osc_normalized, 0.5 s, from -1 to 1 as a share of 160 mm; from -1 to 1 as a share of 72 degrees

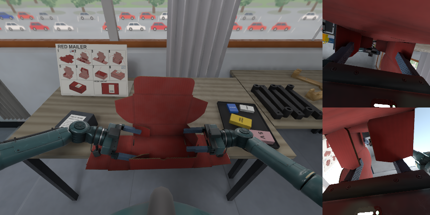R 444 -102 81, -2 100 -3, -100 -2 0, 73. L 438 95 60, 4 -92 -40, 100 4 0, 110. Base. Head 0 41. Camera 112 1 534, 75 0 -66, 0 -100 0

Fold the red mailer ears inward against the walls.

[0.000, 0.000, 0.000, 0.000, 0.000, 0.000, -0.32, 0.002, -0.088, 0.001, 0.000, 0.000, 0.000, -1.00, 0.000, 0.000, 0.000, 0.000, 0.000]
